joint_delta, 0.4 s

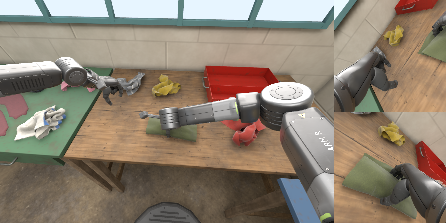R joints 87 10 -111 95 -136 76 -73, 486 20 816, 0 0 -100, 99 -13 0, 78, tips 15 -4 124, 21 89 125, 4 89 125, -12 88 121, -28 89 109. L joints 112 57 -123 97 90 -36 14, 544 278 934, 0 0 -100, -89 45 0, 31, tips 15 -15 124, 15 -79 125, 6 -43 75, -10 -40 66, -22 -39 60. Torso joints 286. Base. Head 4 46. Camera 95 8 1374, 66 5 -75, 7 -100 0

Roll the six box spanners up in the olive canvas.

R500501500489500491492481t500503500i500494500m500492500r500492500l500493500 L500500500500500500500501t500500500i500500500m500500500r500500500l500500499 B500500500 E500500
